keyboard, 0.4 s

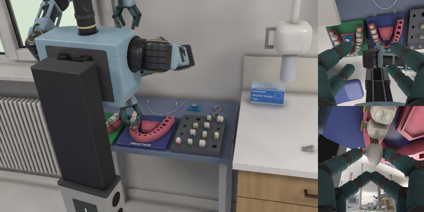R -183 827 1277, 16 91 -38, 93 -1 37, 24, tips 18 -19 130, 19 21 131, -19 6 127, -19 -6 127. L -171 432 1472, 0 100 0, 92 0 -40, 50, tips 19 33 131, 19 -33 131, -19 -33 131, -19 33 131. Base. Camera 913, -4 50 86, 100 8 0

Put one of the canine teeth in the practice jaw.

R> f17 x15
